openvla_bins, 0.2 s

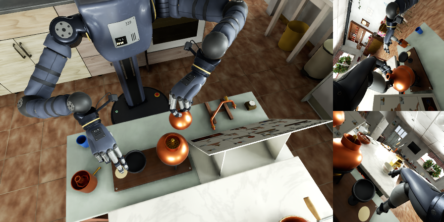R -174 162 647, 19 76 62, 55 44 -71, 96, tips 15 -12 123, 23 106 124, 6 107 126, -10 40 66, -21 39 59. L 52 -3 615, 7 77 64, 85 -38 36, 14, tips 15 -34 123, 23 -64 125, 6 -63 125, -10 -43 56, -22 -42 50. Camera 834, -2 -51 -86

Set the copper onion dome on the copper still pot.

128 128 128 128 128 128 255 128 128 128 128 128 128 128 128 128 128 128 128 128 128 128 116 141 96 127 128 128 0 128 128 128 128 128 128 128 128 128 128 128 128 128 128 128
